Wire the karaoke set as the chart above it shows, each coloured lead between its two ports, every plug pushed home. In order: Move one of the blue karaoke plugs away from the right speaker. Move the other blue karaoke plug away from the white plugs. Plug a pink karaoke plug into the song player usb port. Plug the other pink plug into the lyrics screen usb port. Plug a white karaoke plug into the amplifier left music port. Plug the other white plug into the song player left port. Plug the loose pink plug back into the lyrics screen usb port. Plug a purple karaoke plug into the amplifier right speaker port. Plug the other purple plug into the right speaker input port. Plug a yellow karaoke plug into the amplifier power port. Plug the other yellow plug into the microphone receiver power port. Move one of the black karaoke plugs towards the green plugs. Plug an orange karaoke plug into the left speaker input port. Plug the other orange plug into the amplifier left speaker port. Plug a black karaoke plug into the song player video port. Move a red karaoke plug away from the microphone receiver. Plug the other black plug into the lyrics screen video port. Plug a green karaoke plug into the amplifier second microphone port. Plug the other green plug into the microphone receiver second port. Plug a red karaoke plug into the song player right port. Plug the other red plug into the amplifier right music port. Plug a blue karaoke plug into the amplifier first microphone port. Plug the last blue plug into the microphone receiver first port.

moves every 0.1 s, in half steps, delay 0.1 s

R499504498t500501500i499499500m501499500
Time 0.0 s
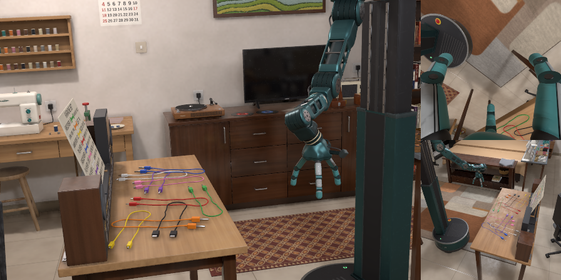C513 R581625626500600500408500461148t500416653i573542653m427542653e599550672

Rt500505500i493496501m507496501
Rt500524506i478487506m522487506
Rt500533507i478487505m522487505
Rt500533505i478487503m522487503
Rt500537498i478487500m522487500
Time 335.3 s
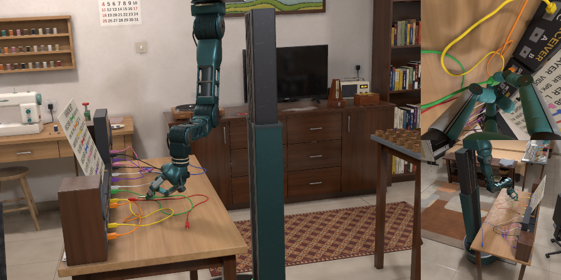C513 R442634641431572505428431505023t500530605i513507650m487507650e493577696

R434524447498466501500
R435534456501474502500
R448538469500486500500
R463534480500494500500
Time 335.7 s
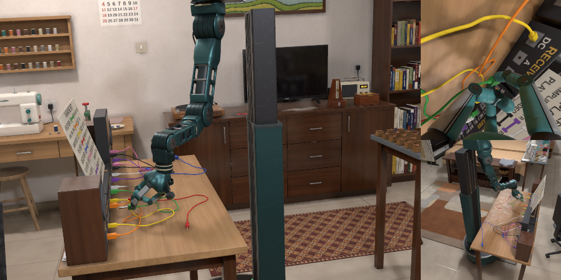C513 R430638632431572490429430490023t500530605i513507650m487507650e486574688

R480524490
hold
hold
hold
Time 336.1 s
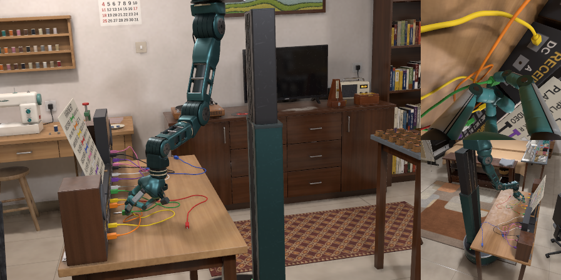C513 R425642630431572488429430488022t500529606i513507650m487507650e483572684

hold
R490506493500502500500
R481506491
R476506491499502498500
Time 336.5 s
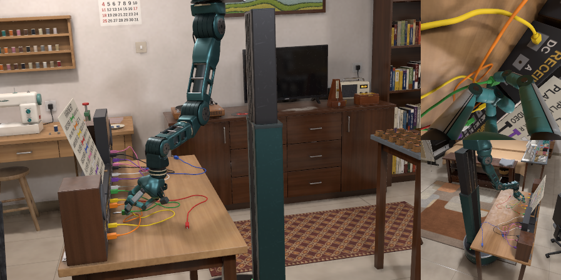C513 R424642630431572489429430488023t500530605i513507650m487507650e483572684

R476508491
R471506487
R465506486
R466506488
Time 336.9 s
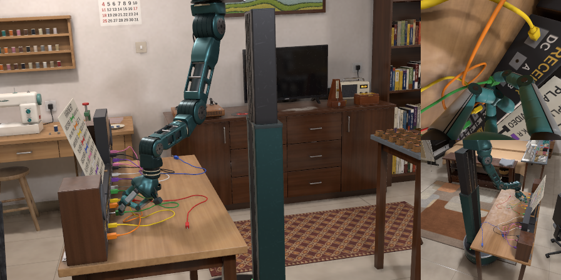C513 R419642629432572489429431489022t500530606i513507650m487507650e479571682

R468504486
R476506488
hold
hold
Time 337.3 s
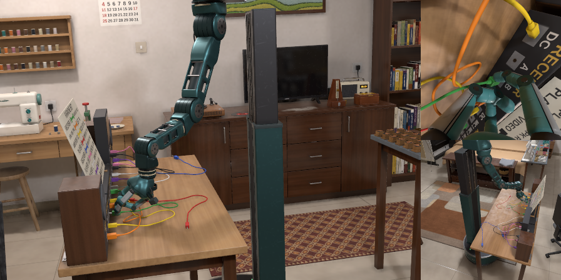C513 R416641629432573489428431489022t500530605i512507649m487507649e477569679

R476506488
R472506486t500500501
R467506485
R467508485
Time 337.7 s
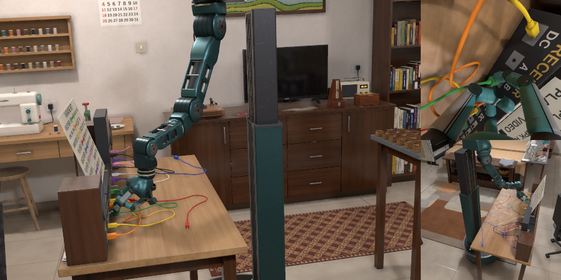C513 R415642628432573489428431489022t500530606i512507649m487507649e476568679

R468508486
R471506487
R469506485500502503500
R472506486
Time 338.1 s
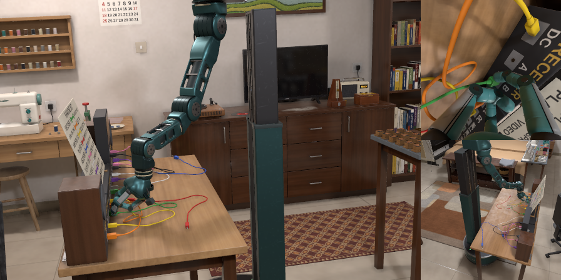C513 R413642628432573489428431488022t500530607i512507649m487507649e474567677

R481506487
R490506490
R500506493
R506508495
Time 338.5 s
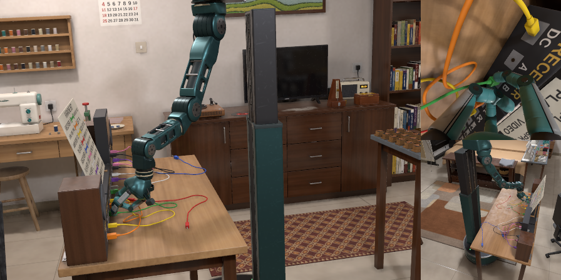C513 R414642628432572489429431489022t500530606i512507649m487507649e475567677

R506510495
hold
hold
R504508495i499499497m501500498
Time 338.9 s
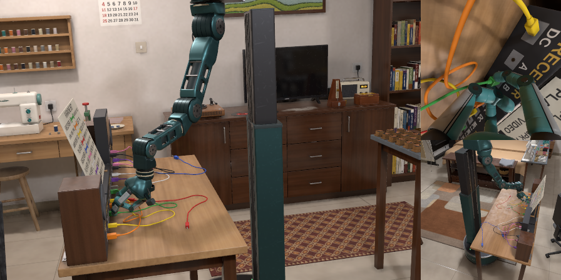C513 R414642628431572489429430489023t500530607i513507649m487508649e476568679

Rt500500499i509505498m491505498
Rt500500498
R502508493i509505498m491505498
Ri507504502m495503502
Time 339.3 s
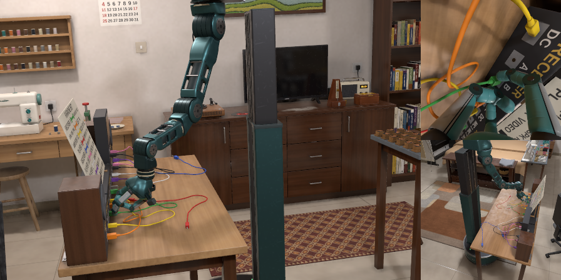C513 R415642628431572489429431489031t500530605i518510647m481511647e476568679

R498510494t500500501i502501504m499500504
Ri497498504m503498504
Rt500500502i497498503m503498503
hold
